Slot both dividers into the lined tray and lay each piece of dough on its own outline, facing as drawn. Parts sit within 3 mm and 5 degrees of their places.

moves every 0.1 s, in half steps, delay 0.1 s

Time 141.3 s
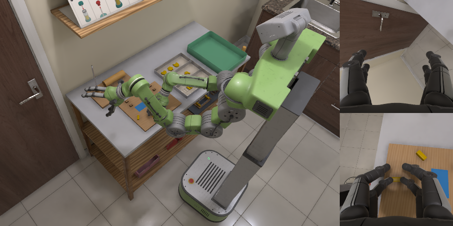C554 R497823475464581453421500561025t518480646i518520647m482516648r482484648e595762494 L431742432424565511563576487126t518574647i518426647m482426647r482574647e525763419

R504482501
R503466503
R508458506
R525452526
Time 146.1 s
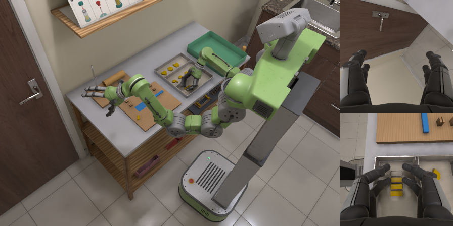C554 R549824537458581458429500571025t518480646i518520647m482521647r482479647e625764505 L431742433424565511563576487126t518574647i518426647m482426647r482574647e525763419

R469434485500512500500
R441448471500518500500
R420472456499520502500
R413490442499520502500
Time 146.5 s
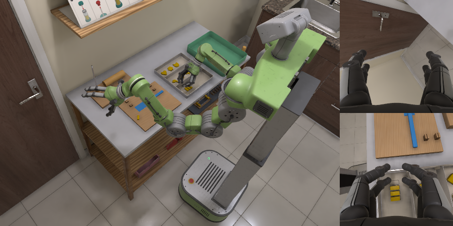C554 R540813533455581462437500577025t518480646i518520647m482521647r482479647e625760503 L432742433424564511563576487126t518574647i518426647m482426647r482574647e525763419

R415496434500522503500
R421498426500524503500
R426500422500524503500
R429500419500524503500
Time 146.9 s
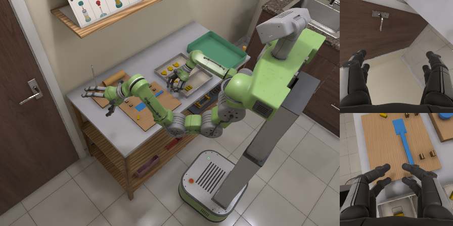C554 R522812519449581470449500586025t518480646i518520647m482521647r482479647e622761500 L431742433424565511563576487126t518574647i518426647m482426647r482574647e525763419

R430500418500524503500
R426498422500524503500
R423500427499524502500
R419500429499524502500
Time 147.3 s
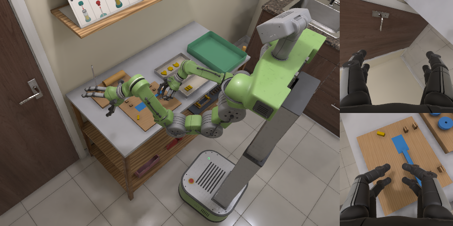C554 R507812503444580479465500594025t518480646i518520647m482521647r482479647e617761496 L431742432424565511563576487126t518574647i518426647m482426647r482574647e525763419

R419500429500524503500
R417500430500524503500
R419504432500522503500
R425508437500520503500
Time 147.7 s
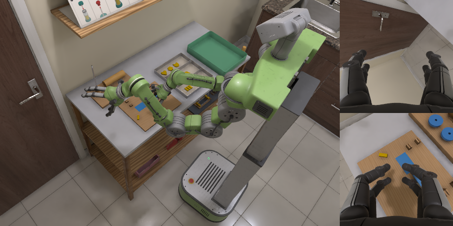C554 R489812489441580489481500598025t518480646i518520647m482521647r482479647e605759492 L431742433424565511563576487126t518574647i518426647m482426647r482574647e525763419

R434512444500520503500
R447514454500516503500
R456514462500514503500
R469512472500510503500
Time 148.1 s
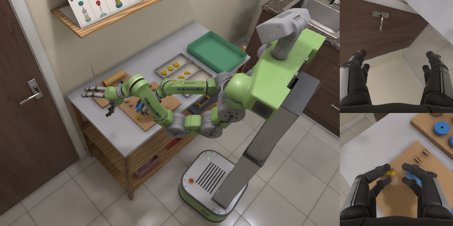C554 R475815478439579496494500600025t518480646i518520647m482521647r482479647e592756486 L431742432424565511563576487126t518574647i518426647m482426647r482574647e525763419

R478508480500508500500
R490504490500504500500
hold
hold
